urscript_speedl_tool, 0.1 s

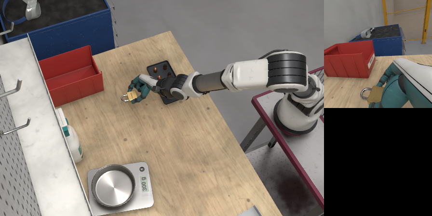R -76 1219 774, -63 74 -23, -34 0 94, 21, tips 15 22 124, 15 71 125, 7 45 63, -10 43 56. Camera 1300, 3 86 51, 100 -3 0

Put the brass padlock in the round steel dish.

speedl(in_tool([0.103, -0.188, 0.057, 0.27, -0.01, -0.29]), a=5)
rq_move(240)
set_thumb([0.000, 0.000, 0.000])
set_index([0.000, 0.000, 0.000])
set_middle([0.000, 0.000, 0.000])
set_ring([0.000, 0.000, 0.000])
